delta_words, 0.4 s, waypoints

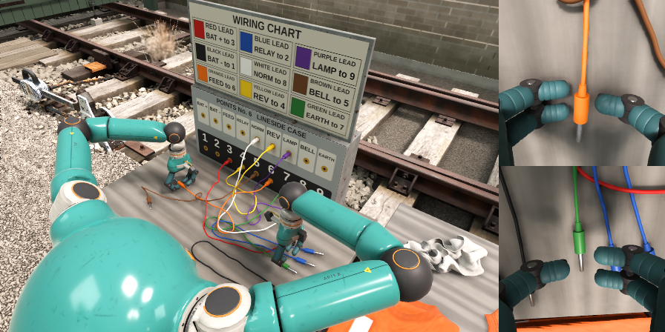R 116 806 615, 1 100 1, 63 -1 77, 21, tips 0 -19 130, 12 18 131, -12 19 130. L -239 851 965, 0 100 0, -71 0 -71, 21, tips 0 20 130, 12 -19 131, -12 -18 131. Base. Camera 1705, 1 62 79, 100 -1 0

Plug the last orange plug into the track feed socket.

R right 0 tipaway 0 close 1t500500500i500501500m500500501 L down 7 tipaway 0 close 13t500495500i500508500m500508500 B500500500
